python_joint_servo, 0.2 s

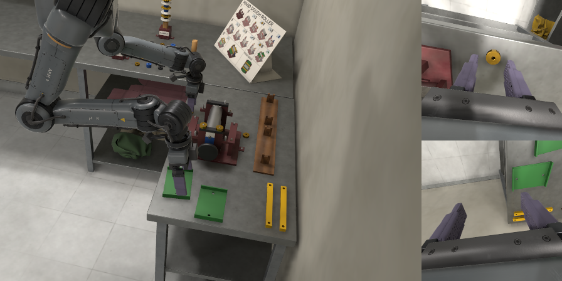R joints -29 -4 9 132 19 -92 -17, 283 -321 252, 17 -4 -98, 21 98 0, 94. L joints -5 0 15 79 -5 -75 -25, 369 339 45, -1 0 -100, 25 97 -1, 46. Torso joints 659. Base. Camera 177 -1174 1084, 15 77 -62, 99 -11 10
right.servo_j([-0.510, -0.065, 0.159, 2.298, 0.334, -1.613, -0.292])
right.gripper.move(0.094)
left.servo_j([-0.084, 0.001, 0.268, 1.377, -0.095, -1.301, -0.428])
left.gripper.move(0.046)
torso.move(0.659)
base.move(0.000, 0.000, 0.000)

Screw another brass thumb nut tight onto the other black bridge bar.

right.servo_j([-0.510, -0.064, 0.159, 2.302, 0.334, -1.617, -0.290])
left.servo_j([-0.075, -0.005, 0.276, 1.340, -0.062, -1.268, -0.474])
torso.move(0.658)
